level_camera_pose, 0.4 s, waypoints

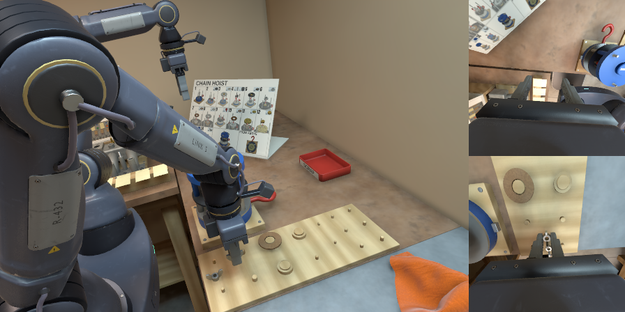R -73 465 457, 0 100 0, 29 0 -96, 15. L -191 211 892, 0 100 0, 29 0 -96, 62. Base. Camera 525, -7 45 89, 99 16 0
R482616364500600500529500404015 L452553473500600500529500404062 B500500500

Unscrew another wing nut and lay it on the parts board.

R482625364500600500529500404000
